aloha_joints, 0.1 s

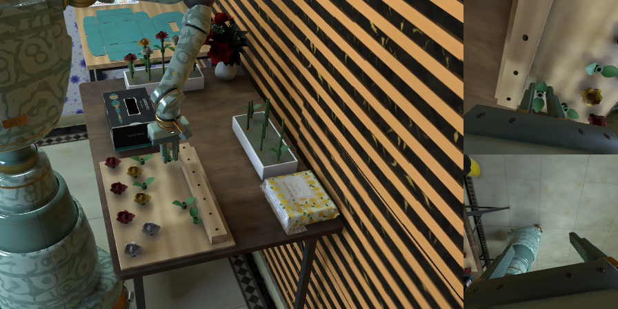R joints 64 67 -62 126 120 -118 95, 368 -298 283, 0 0 -100, 0 -100 0, 110. L joints 65 76 -120 118 61 -54 68, 236 376 44, -1 0 -100, -15 -99 0, 22. Torso joints 399. Base. Camera 1339 -184 1040, -64 45 -62, 55 83 4
[1.141, 1.321, -2.097, 2.052, 1.069, -0.940, 1.182, 0.20, 1.111, 1.164, -1.086, 2.191, 2.094, -2.066, 1.665, 1.00, 0.399, 0.000, 0.000, 0.000]

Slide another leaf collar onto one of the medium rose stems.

[1.238, 1.428, -2.065, 2.131, 1.239, -1.058, 1.015, 0.00, 1.111, 1.163, -1.087, 2.191, 2.094, -2.066, 1.665, 1.00, 0.399, 0.000, 0.000, 0.000]
